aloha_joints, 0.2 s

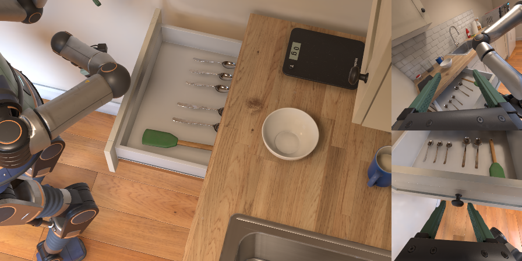R joints 83 -8 -117 93 -123 97 150, 410 -10 53, 51 -39 -77, -65 -76 -5, 54. L joints 42 7 4 108 85 -98 128, 449 57 384, 14 -97 -21, -93 -5 -37, 80. Torso joints 330. Camera 82 -1012 1740, 23 39 -89, 86 -50 0
[0.735, 0.116, 0.067, 1.890, 1.476, -1.713, 2.242, 1.00, 1.449, -0.132, -2.039, 1.619, -2.145, 1.693, 2.616, 0.67, 0.330]

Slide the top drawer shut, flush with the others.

[0.734, 0.116, 0.068, 1.890, 1.477, -1.713, 2.242, 1.00, 1.427, -0.116, -2.066, 1.589, -2.167, 1.657, 2.595, 0.67, 0.330]
